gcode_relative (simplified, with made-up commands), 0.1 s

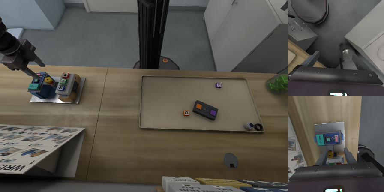R -35 -709 884, 0 0 -100, -77 64 0, 53. L 410 421 976, 0 0 -100, 0 100 0, 110. Base. Camera 512 -552 1353, -33 26 -91, 61 79 0

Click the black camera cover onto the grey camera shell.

T1 G91 G1 X16.9 Y15.4 Z-0.4 A-0.1 B0.0 C-0.4 S72.3
T2 G91 G1 X0.2 Y0.3 Z-0.2
